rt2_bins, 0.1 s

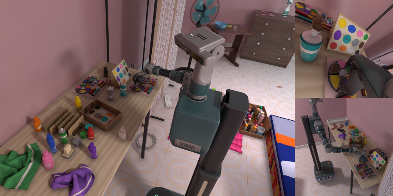R 506 -611 42, 0 1 -100, 87 -49 -1, 13, tips 17 27 107, 18 66 108, 6 44 64, -10 42 57, -22 41 52. Base. Camera 56 688 988, 21 -76 -61, -94 -33 9

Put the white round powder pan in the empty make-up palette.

0 130 124 123 128 128 128 255 128 128 128 128 128 128 128 128 128 128 128 128 128 128 128 128 128 128
